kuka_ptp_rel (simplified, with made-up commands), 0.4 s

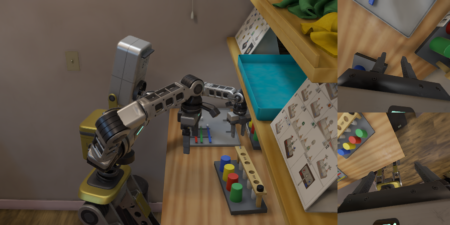R joints 153 33 -118 91 -40 101 -130, 368 -167 1230, 0 0 -100, 0 -100 0, 110. L joints 88 66 -84 85 -91 94 -36, 469 412 951, 0 0 -100, 82 58 0, 42. Torso joints 389. Base. Camera 633 -1291 1932, -26 85 -46, 96 29 -1

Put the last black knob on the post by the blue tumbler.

L: PTP_REL {A1 -2.90, A2 17.27, A3 0.80, A4 10.46, A5 0.79, A6 -2.15, A7 2.65}
